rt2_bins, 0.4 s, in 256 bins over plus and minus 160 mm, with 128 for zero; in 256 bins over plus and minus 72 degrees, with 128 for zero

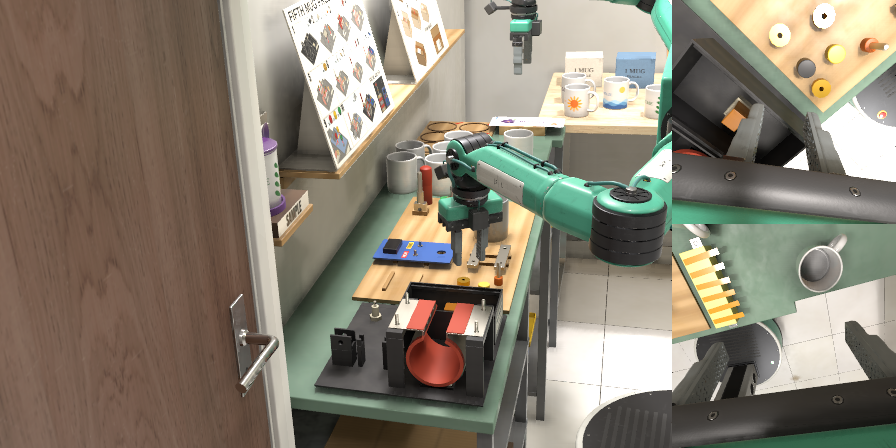R 517 -397 307, 0 0 -100, 0 -100 0, 110. L 455 398 128, 5 -6 -100, -77 -64 0, 38. Base. Camera 69 1851 849, 38 -84 -39, -92 -38 -7

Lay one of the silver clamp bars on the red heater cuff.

0 128 128 128 128 128 128 0 144 50 105 131 131 96 168 128 128 128
